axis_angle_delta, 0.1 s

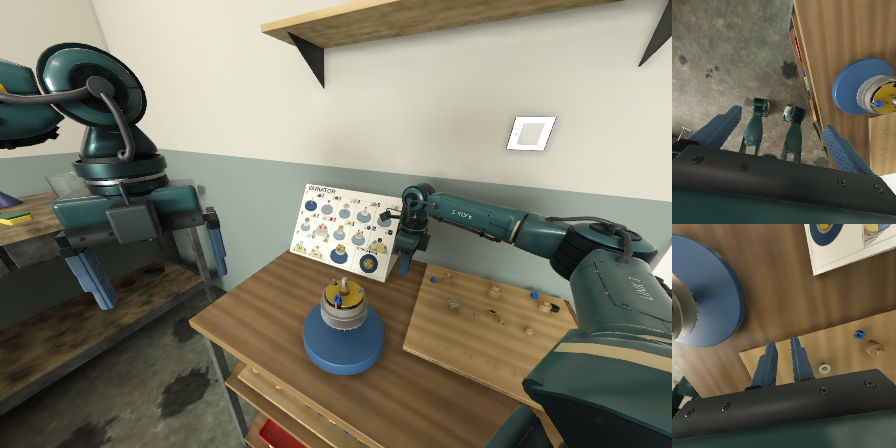R 459 -470 141, 2 2 -100, 46 -89 -1, 19. L 416 24 332, 0 0 -100, 0 -100 0, 110. Base. Head -30 25. Camera 109 -46 517, 79 -45 -42, -50 -87 0

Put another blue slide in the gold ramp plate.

right position: 0.4 -4.9 -2.2; rotation: -0.04 -0.01 1.00 19.0
left position: 0.0 0.0 0.0
base: 0.0 0.0 0.0
head: 0.1 0.0
